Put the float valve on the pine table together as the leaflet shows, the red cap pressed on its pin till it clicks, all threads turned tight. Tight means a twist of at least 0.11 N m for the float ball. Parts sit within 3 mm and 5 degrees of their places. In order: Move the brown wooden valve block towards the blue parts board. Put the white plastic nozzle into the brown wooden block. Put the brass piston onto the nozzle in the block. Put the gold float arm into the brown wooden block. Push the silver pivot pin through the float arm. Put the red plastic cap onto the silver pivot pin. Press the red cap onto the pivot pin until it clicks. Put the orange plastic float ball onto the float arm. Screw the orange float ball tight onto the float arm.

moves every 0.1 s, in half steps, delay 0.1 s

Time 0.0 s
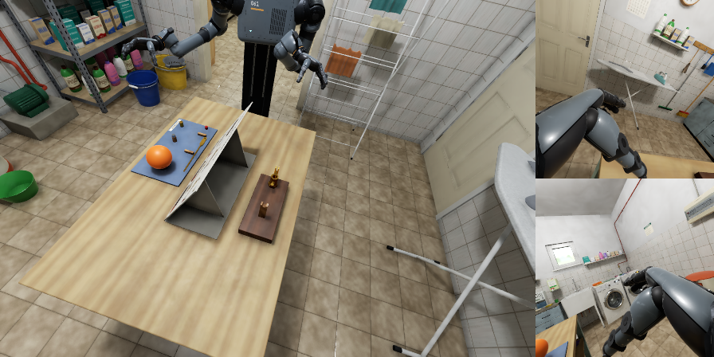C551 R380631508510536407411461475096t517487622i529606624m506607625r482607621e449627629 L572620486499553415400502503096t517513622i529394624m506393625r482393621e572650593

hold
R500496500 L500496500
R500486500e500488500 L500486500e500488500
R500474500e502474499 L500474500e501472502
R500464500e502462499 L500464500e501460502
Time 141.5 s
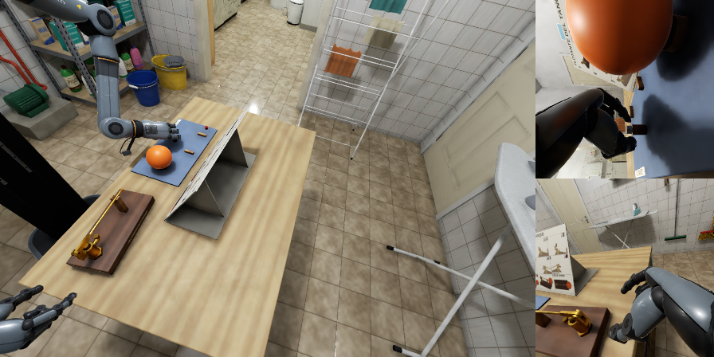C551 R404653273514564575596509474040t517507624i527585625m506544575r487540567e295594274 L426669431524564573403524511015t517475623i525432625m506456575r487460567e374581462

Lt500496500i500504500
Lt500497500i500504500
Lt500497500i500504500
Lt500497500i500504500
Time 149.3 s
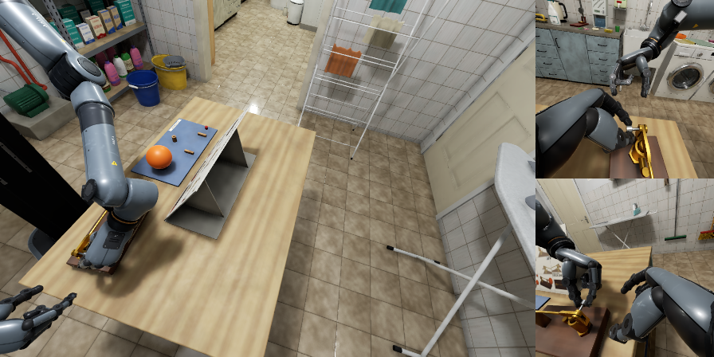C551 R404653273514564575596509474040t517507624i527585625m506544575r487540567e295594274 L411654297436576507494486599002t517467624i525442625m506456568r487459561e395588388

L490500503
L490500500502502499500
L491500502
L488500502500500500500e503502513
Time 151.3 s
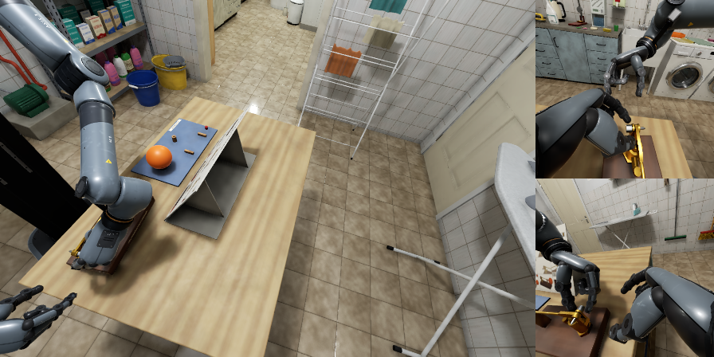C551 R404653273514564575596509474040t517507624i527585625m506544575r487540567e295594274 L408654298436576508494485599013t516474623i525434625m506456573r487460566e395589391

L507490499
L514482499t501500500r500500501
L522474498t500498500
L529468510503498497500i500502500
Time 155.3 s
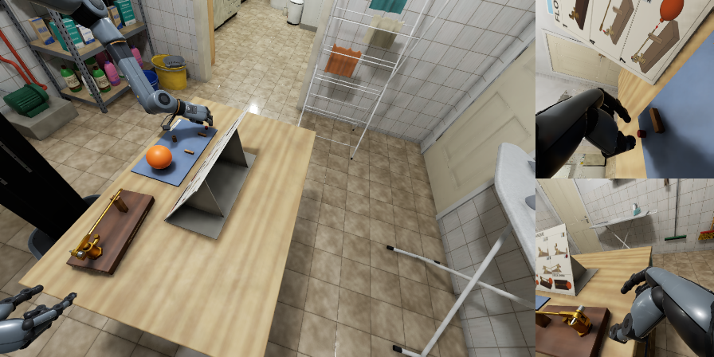C551 R404653273514564575596509474040t517507624i527585625m506544575r487540567e295594274 L456669456519581555402519506012t517474623i525433625m506456575r487459567e366576470

hold
L500500500
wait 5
L500506503
L501512504
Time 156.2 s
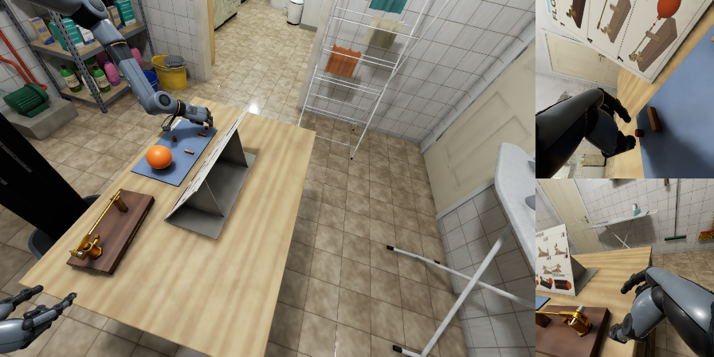C551 R404653273514564575596509474040t517507624i527585625m506544575r487540567e295594274 L456670456519581555402519506012t517474623i525433625m506456575r487459567e366577470

L499516506
L499518506502498499500
L498518504e504508492
L500514503500500500500
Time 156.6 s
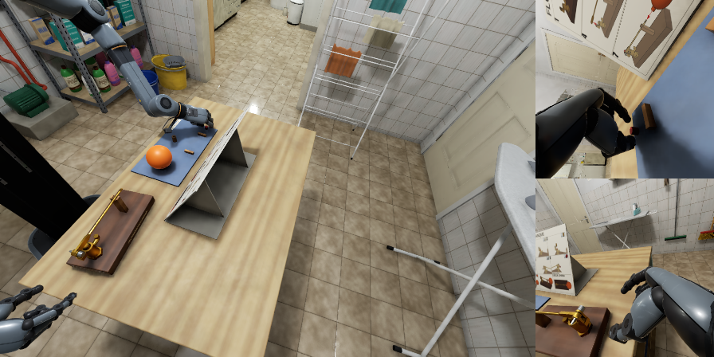C551 R404653273514564575596509474040t517507624i527585625m506544575r487540567e295594274 L455674457519581556402520505013t517474623i525433625m506456575r487459567e367579468

L503506503
L500506500
hold
hold
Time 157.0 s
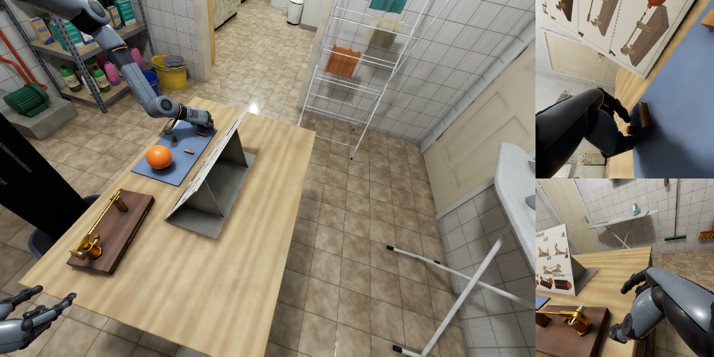C551 R404653273514564575596509474040t517507624i527585625m506544575r487540567e295594274 L456675457519581556402519506012t515473623i525433625m506456575r487459567e367580467

L500504503t502497500i500502500
Lt502495500i500504500
hold
Li500504500
Lt501497500i499504500
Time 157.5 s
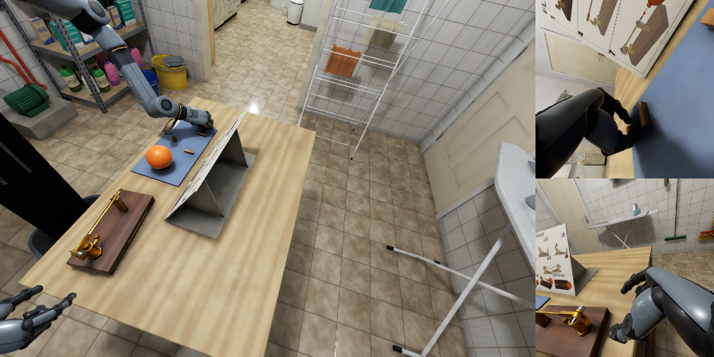C551 R404653273514564575596509474040t517507624i527585625m506544575r487540567e295594274 L456675458519581556402519506007t516470623i525437625m506456575r487459567e367580467

Lt501497500
Lt501497500i499504500
Lt501497500i499504500
Lt501496500i499505500
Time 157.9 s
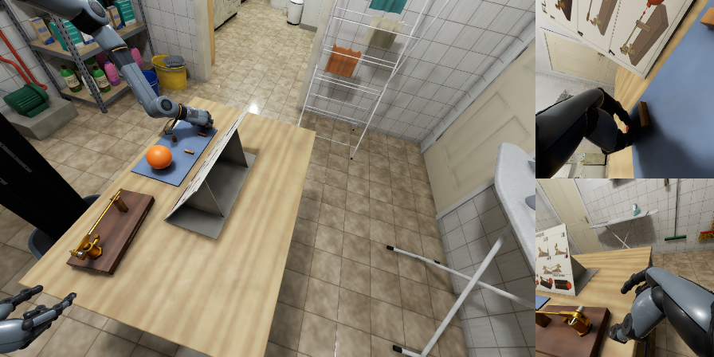C551 R404653273514564575596509474040t517507624i527585625m506544575r487540567e295594274 L456675458519581556402519506003t515468623i525441625m506456575r487459567e367580467

Lt502498500i500502499m500500499
Lt502495499i500505498m500500497r500500497
hold
Lt502493498i499507498m500500497r500500497
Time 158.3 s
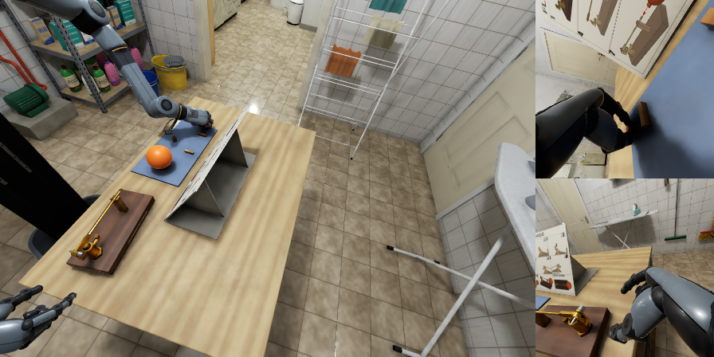C551 R404653273514564575596509474040t517507624i527585625m506544575r487540567e295594274 L456675457519581556402519506002t515467623i524442625m506456573r487459564e367580467

Lm500500497r500500497
Lm500500497r500500497
Lm500500497
Lm500500497r500499497
hold
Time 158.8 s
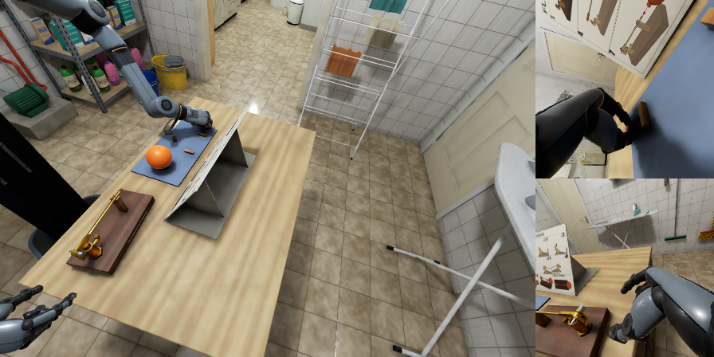C551 R404653273514564575596509474040t517507624i527585625m506544575r487540567e295594274 L456675458519581556402520506001t515467623i524443625m506456568r487459561e367580467

R502500506498498501500 L500496500
R503500510497494500500 L500490500
R503498513494488499500 L500484500t502495499i500505498m500500499
R503496513493484501500 L500474500t502496500i500504499r500500501
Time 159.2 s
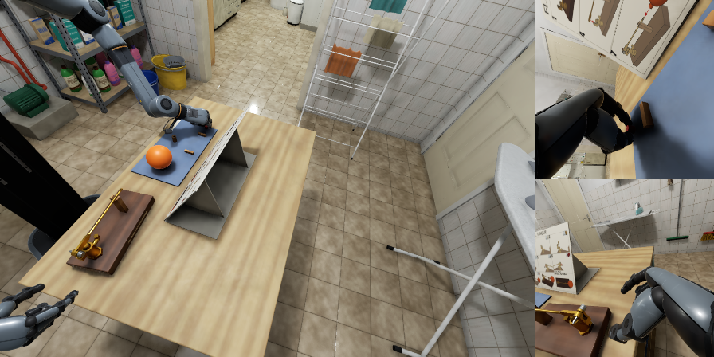C551 R404653275511566574597508479040t517507624i527585625m506544575r487540567e296594274 L456673458519581556402519506001t515467623i524443625m506456567r487458559e367578468

R504496515491482502500 L498452494501502502500m500500501
R506496516490478500500 L493432485504506505500t502495499r500500502
R507496518489474499500 L483424467510514510500e511434530
R507496518489474499500 L474426449518522516500
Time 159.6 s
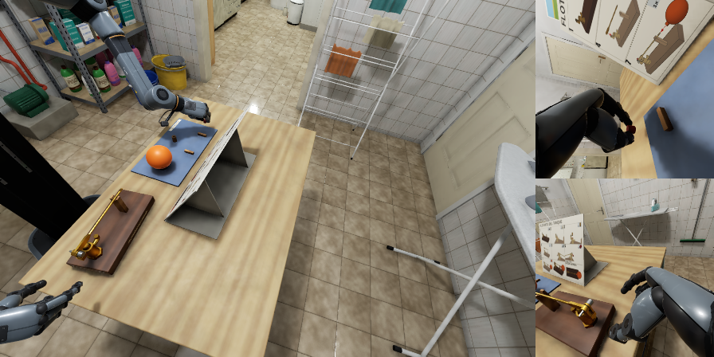C551 R405652278499571570600508494040t517507624i527585625m506544575r487540567e302591274 L454660454520579558402516512001t516467624i524442625m506456568r487458561e367568474

R507498518490472500500 L467438434522528521500
R506498516490472500500 L463450427524532519500t501495499i500506498
R506496516490472498500 L462464425525534521500t501494499r500500499
R504498517490472498500 L462472425525536521500t501494498i500507497m500500499
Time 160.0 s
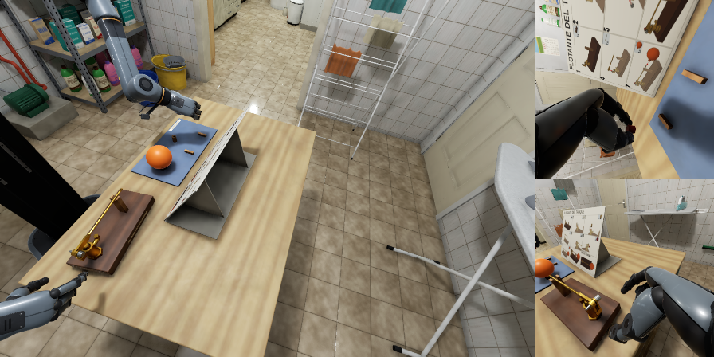C551 R406652282485576563599507515040t517507624i527585625m506544575r487540567e309588274 L446648439523572566407498536001t516467624i524442625m506456568r487458561e372558476

R507498518492472499500 L461478424525538518500t501493498r500500498e528486490
R506500516493472498500 L461480424525536518500t501494498i499505498r500500499
R504500517495474497500 L461484424524536517500t502495499
R503502516496478498500 L461490424524538517500t502496499i500504499r500500501
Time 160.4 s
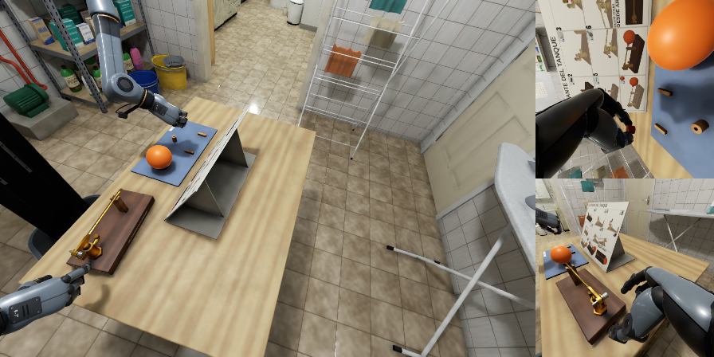C551 R407652285474580554594506535040t517507624i527585625m506544575r487540567e318584276 L438644422534562570422477558001t515467623i524443625m506456567r487458559e377558473

R499502514496482498500 L461492424524540514500m500500501
R499502514496484498500 L459492425524540514500
R497504513497486500500 L459494425524540514500
R498504510499490498500 L461496424524540511500
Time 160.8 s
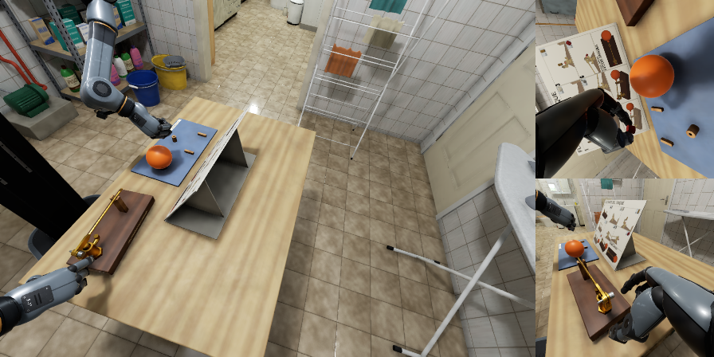C551 R406653288469582549589507546040t517507624i527585625m506544575r487540567e323582278 L430641406550553568445458572001t515467623i524442625m506456568r487458560e380564469

R496506508500494500500 L461500424523540509500
R497504505 L459500425523542509500
L459500425524542507500e521536462
L462502428522542505500
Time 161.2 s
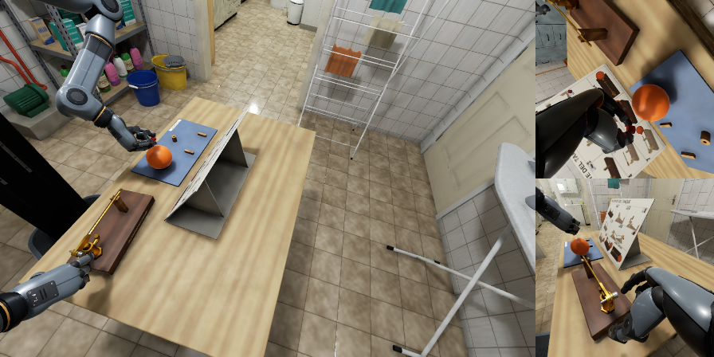C551 R406654289467582548587507548040t517507624i527585625m506544575r487540567e323582279 L422641389567545559472442576001t515467623i524442625m506456568r487458560e384573461

L462504425522544505500
L463504427522542505500
L463504427523542502500
L462506428521542501500
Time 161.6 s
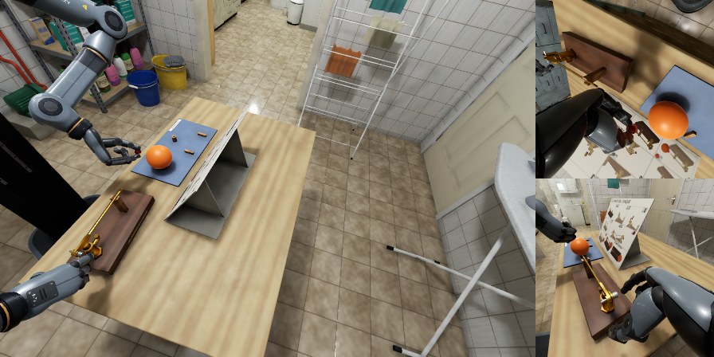C551 R406654289467582548587507548040t517507624i527585625m506544575r487540567e323582279 L414641372583538542498428570001t515467623i524442625m506456568r487458560e388582451

L462506428520544502500t502494499
L464506428520544502500i500505498
L467508429520544499500t501493498i499506498m500500499
L467510429520544496500r500500499e520516442
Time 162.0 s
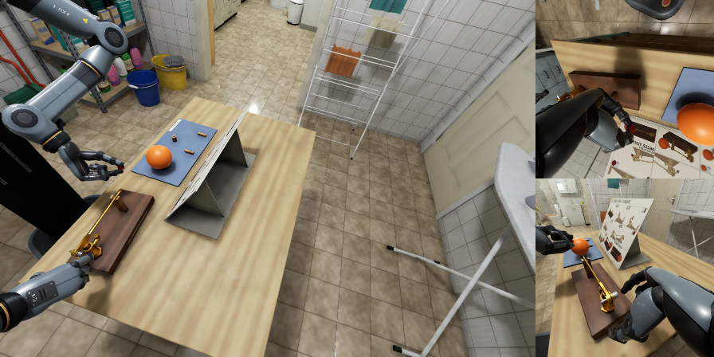C551 R406654289467582548587507548040t517507624i527585625m506544575r487540567e323582279 L406643355593533518519418555001t515466624i524442625m506456568r487458560e391587439

L466510427519544495500m500500498
L466510427516544494500
L470512429516544494500
L470512429518546493500
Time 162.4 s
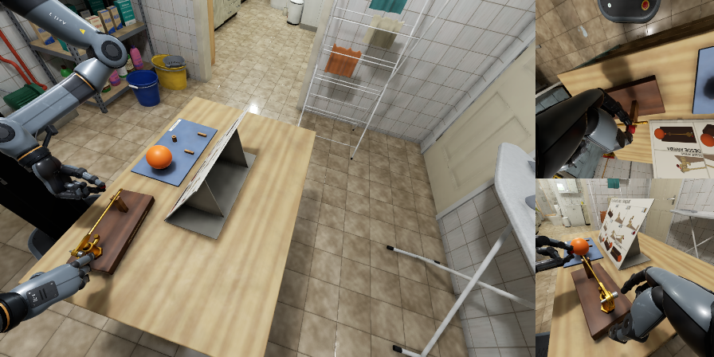C551 R406654289467582548587507548040t517507624i527585625m506544575r487540567e323583279 L399645338596527490529411535000t515466623i524442625m506456566r487458559e394590427

L472514428516546492500
L473514426516544492500
L474516428515544490500
L477516428514544489500
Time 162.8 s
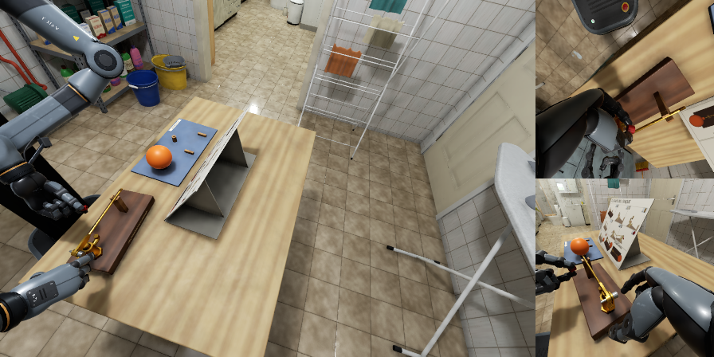C551 R406654289467582548587507548040t517507624i527585625m506544575r487540567e323583279 L393648321589523461530405512000t515466623i524442625m506456566r487458559e396591414

L482516434512540490500
L487516443511536491500
L492514449508532491500t503495499r500500499
L497514458506526492500
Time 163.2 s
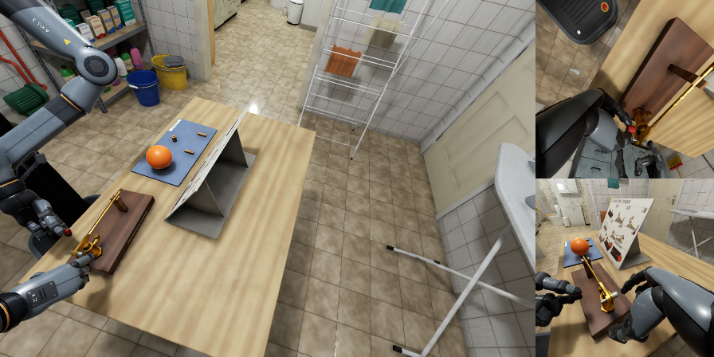C551 R406654289467582548587507548040t517507624i527585625m506544575r487540567e323583279 L389651307577520440523403497000t515466623i524442625m506456566r487458559e397589403

L502514465505520493500
L507512474505514496500
L509508485503508497500
L509506492502504499500t501496499i500504499m500500501r500500501
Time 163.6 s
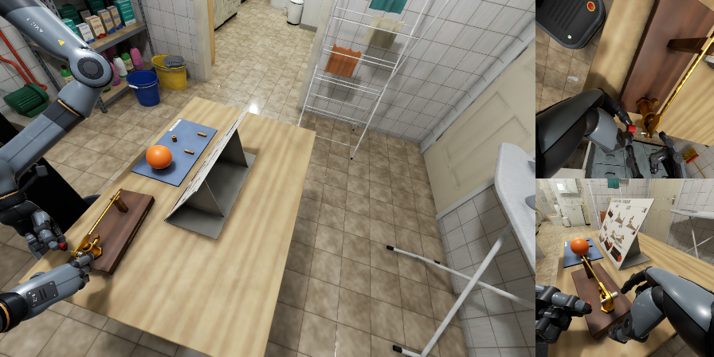C551 R406654289467582548587507548040t517507624i527585625m506544575r487540567e323583279 L390654301571519432518402491000t516466623i524443625m506456566r487458558e398588399

Lm500500502r500500502
hold
hold
hold
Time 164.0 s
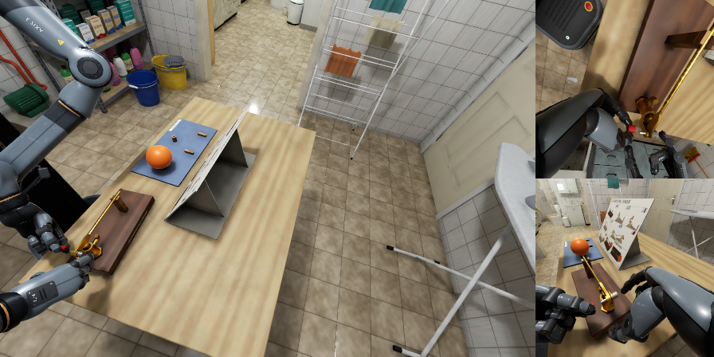C551 R406654289467582548587507548040t517507624i527585625m506544575r487540567e323583279 L391654300570519432518402491001t516466623i524442625m506456568r487458560e398588399

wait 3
R498500501 L502500499
R497500505 L505498496
R495500507 L506496495
R494500505 L506496498
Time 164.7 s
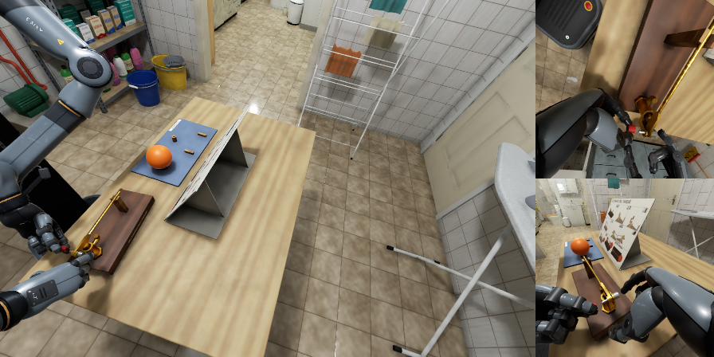C551 R405654290467581548587507548040t517507624i527585625m506544575r487540567e322584279 L391654299570519432518402491001t516466623i524442625m506456568r487458560e398588399

R495500504 L506498498
R494500502 L506498498
L507498499
L507500499
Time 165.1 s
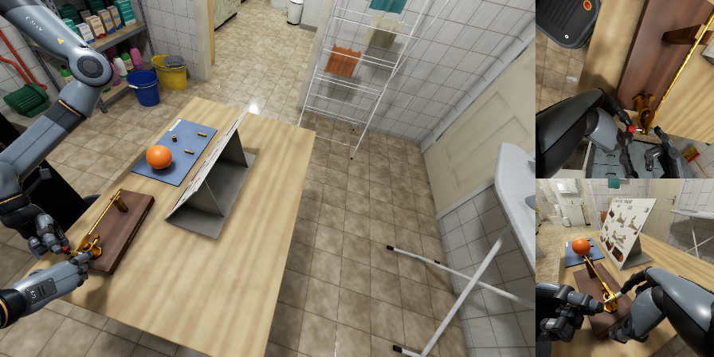C551 R404654290467582548587507548040t517507624i527585625m506544575r487540567e320585278 L393654299570519432518402491001t516466623i524442625m506456568r487458560e399587399

L507500499
L507500499
R498500501 L507500499
L506500498
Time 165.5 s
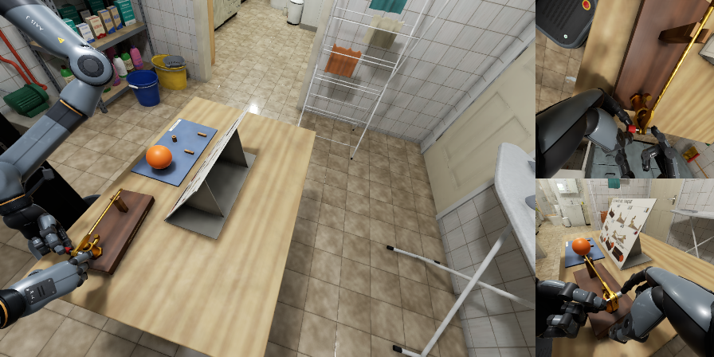C551 R404654290467581548587507548040t517507624i527585625m506544575r487540567e320585278 L394654299570519432518402491001t516466623i524442625m506456568r487458560e399587399

R500500500 L506500498
L506500498
L504500499
L503498500
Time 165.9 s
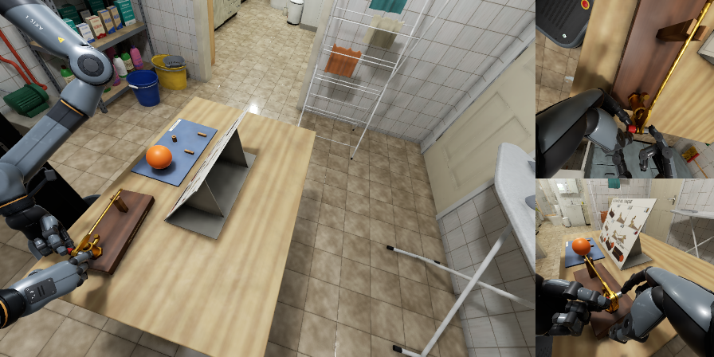C551 R404654290467582548587507548040t517507624i527585625m506544575r487540567e320585278 L396654298570519432518402491001t516466623i524442625m506456568r487458560e399586399

hold
hold
hold
hold
Lt500497499i500504499
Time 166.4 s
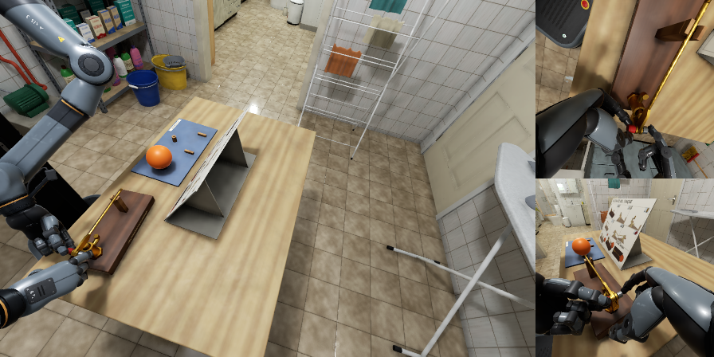C551 R404654290467582548587507548040t517507624i527585625m506544575r487540567e320585278 L396654298570519432518402491001t516466623i524442625m506456568r487458560e399586399

Lt500499500i500501500
Lt500501500i500499500
Lt500502500i500499500
Lt500502500i500498500
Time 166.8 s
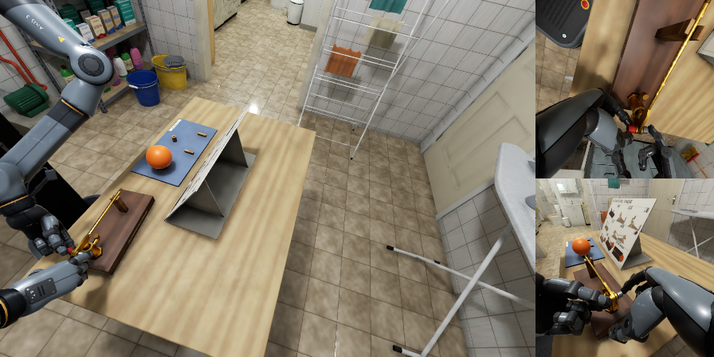C551 R404654290467582548587507548040t517507624i527585625m506544575r487540567e320585278 L396654298570519432518402491002t515467623i525441625m506456568r487458560e399586399

Lt500503500i500497500
Lt501505500i501494500m500500501r500500501
Lt501506500i501492500m500500504r500501503
Lt501505500m500500505r500501505
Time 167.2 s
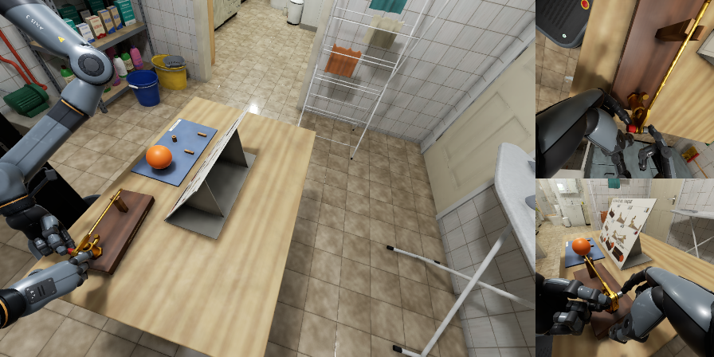C551 R404654290467582548587507548040t517507624i527585625m506544575r487540567e320585278 L396654298570519432518402491008t516471623i525437625m506456568r487458561e399586399

Lm500500505
Lr500501503
Li500500499m500500502
L498500501r500500501
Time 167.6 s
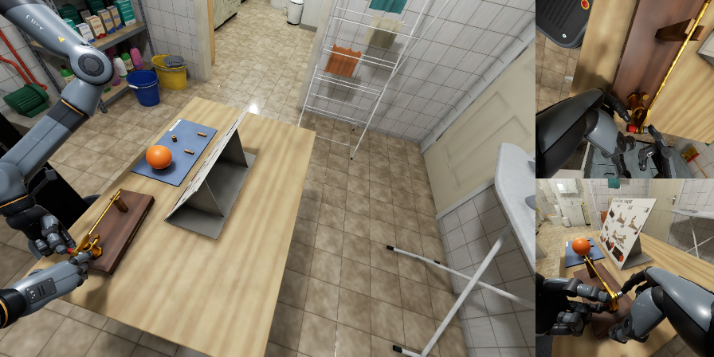C551 R404654290467582548587507548040t517507624i527585625m506544575r487540567e320585278 L396654298570519432518402491014t516475623i525432625m506456574r487460566e399586399

L494498505
L489498512e503498503
L481496518e504498507
L475492526t500504500i500496500
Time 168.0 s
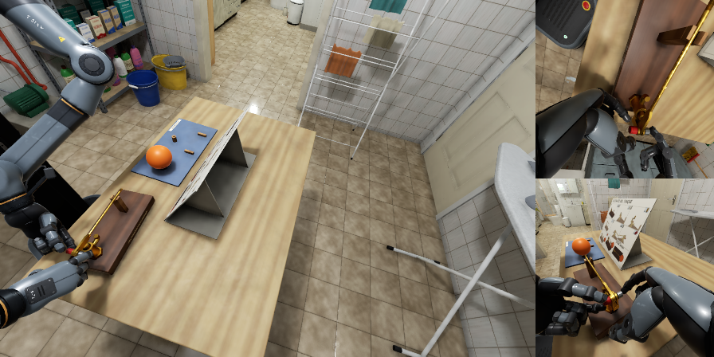C551 R404654290467581548587507548040t517507624i527585625m506544575r487540567e320585278 L393653301570519432518402491014t516475623i525432624m506456575r487460566e400586400

L466488538498496501500t501510500i501491500
L464484548497492505500t500515500i501486500
L478480555491482515500t500517500i501483500
L495480561486470524500t500518500i502482500
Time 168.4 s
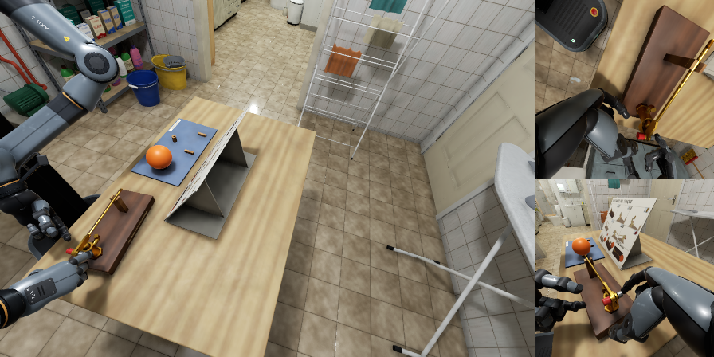C551 R404654290467581548587507548040t517507624i527585625m506544575r487540567e320585278 L387650311574522436525403495035t517488624i527419625m506456575r487460566e400587407

L507480559484464528500t501516501i502483501
L513482554484462531500t500518498i501486500
L517484549486462530500t500513498i501490499
L518486547486462530500i501493499
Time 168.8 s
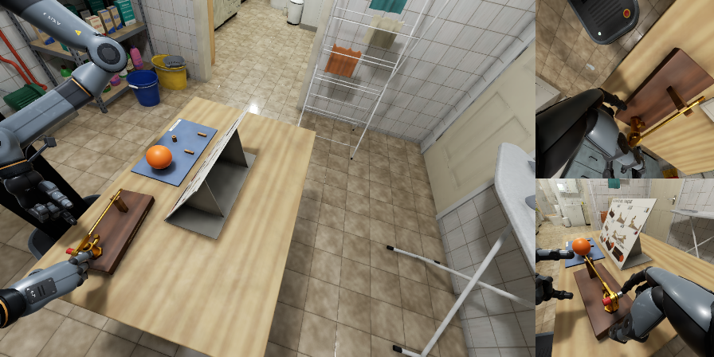C551 R404654291467581548587507548040t517507624i527585625m506544575r487540567e320585278 L390646324583534455545412516065t517509623i529399625m506456575r487460566e399586421

R498500501499504498500 L521486548487460529500t500504499
R500500503496508498500 L522488546487460529500
R497500503494514499500 L522488546487460529500
R497498505494518499500 L524488545489460527500
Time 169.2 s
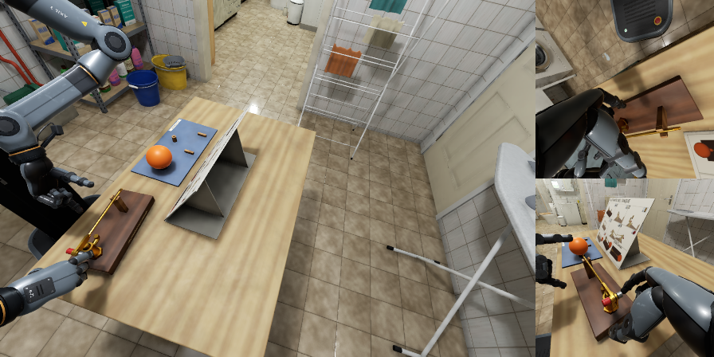C551 R404654291471583548590507543040t517507624i527585625m506544575r487540567e315587277 L395644335583550476555426539070t517513622i529396624m506456575r487460566e398583434

R498498507493524498500 L526488544490460526500
R499500508492528496500e445518486 L527488545492458528500
R496500508490530498500 L527490545492458528500
R495498509490532498500 L528490544490458526500
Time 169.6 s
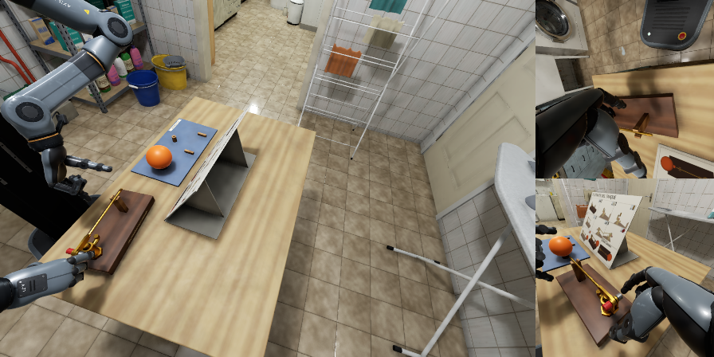C551 R404654292481586547597508524040t517507624i527585625m506544575r487540567e304591274 L401642345575566497553441561070t517513622i529397624m506456575r487460566e396578444

R496498511490534498500 L530492546492458525500
R496500511490532498500 L530492546493456526500
R499500511489532496500 L530492546495456525500
R498500510489532496500 L531494544495456525500
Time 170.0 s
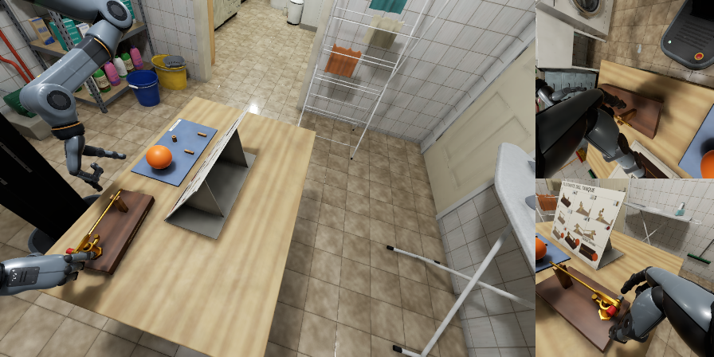C551 R404654294494590543600507498040t517507624i527585625m506544575r487540567e294595275 L407641356559580516540455580070t517513622i529397624m506456575r487460566e394571452

R498498510492530496500 L531496544495456525500
R498500510493526498500 L532496546496456524500
R499498508493522498500 L532496546498456523500
R501500507493520498500 L534498547498454523500e498458523
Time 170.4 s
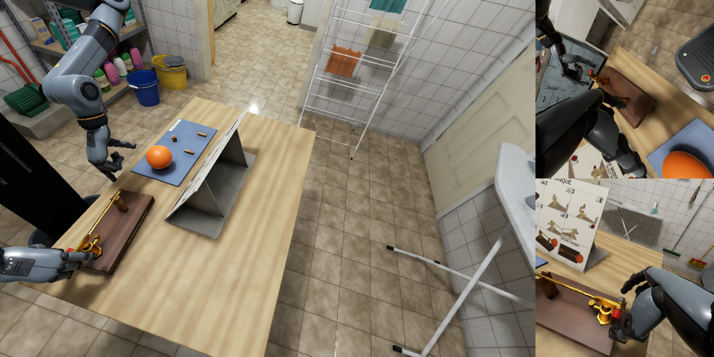C551 R404653296504593538597505478040t517507624i527585625m506544575r487540567e288600281 L413641366535589529519463591070t517513622i529397624m506456575r487460566e393564459

R498500504494516499500 L534500547498454523500
R500500503497510500500 L532504546499456521500
R498500501497508500500 L530506543501460520500
Rt500503500i500498500 L526508541500464518500
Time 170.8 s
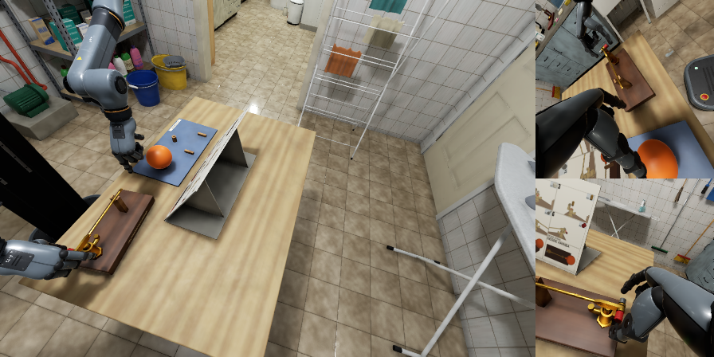C551 R404653297508594534595503469040t517507624i527585625m506544575r487540567e286603285 L419642377509593536494465593070t517513622i529397624m506456575r487460566e392556463

Rt500504500i500497500r500500499 L522510536499468514500
Rt501513499i499488499m500500498r500500498 L518512532500474510500
Rt500499500i500499500m500500499r500500499 L513514525502480509500
Rt500509499i499490499m500500499r500500499 L509516521502486506500
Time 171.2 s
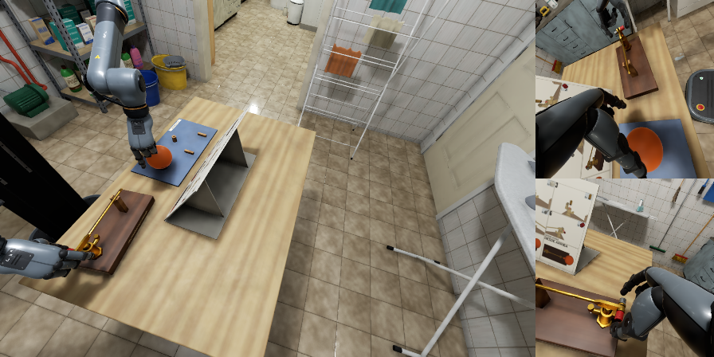C551 R404653297508594534595503468029t517515623i526577625m506544574r487540566e286603285 L422644384493593536478463590070t517513622i529397624m506456575r487460566e391553464

Rt499496500i500504500m500500501r500500501 L504516515500492503500
R500500500t500498500 L501512507
Rt500495500 L500506503500500500500
hold
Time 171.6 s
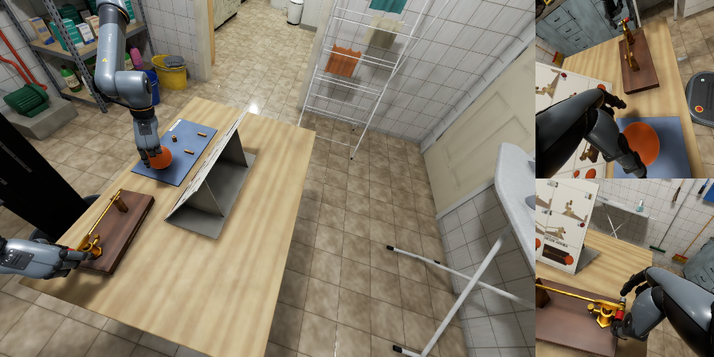C551 R404653297508594534595503468033t517512623i527580625m506544575r487540567e286603285 L423647386490593536475463590070t517513622i529397624m506456575r487460566e391554465

Rt500499500
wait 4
R502502499
R503504497t500503500i500497500
Rt500509500i499492500
